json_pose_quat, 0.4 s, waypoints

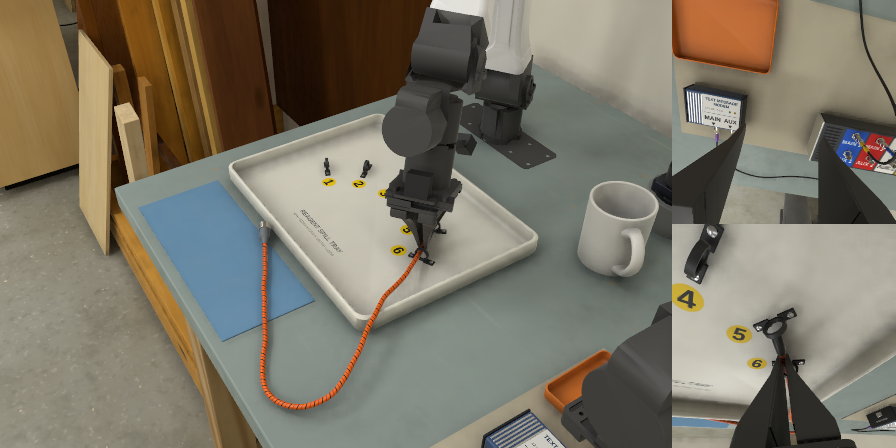R 334 -132 862, 26 21 -94, -61 79 0, 5. L 398 293 965, 0 -2 -100, 0 100 -2, 75. Camera 782 423 1472, -38 -67 -63, -86 51 -3
{"right": {"position": [0.334, -0.132, 0.862], "rotation": [0.160, -0.317, 0.933, 0.056], "gripper": 0.005}, "left": {"position": [0.398, 0.293, 0.965], "rotation": [0.002, -0.001, 1.000, -0.011], "gripper": 0.075}}

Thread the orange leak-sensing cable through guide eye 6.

{"right": {"position": [0.324, -0.139, 0.861], "rotation": [0.145, -0.324, 0.934, 0.051], "gripper": 0.000}}
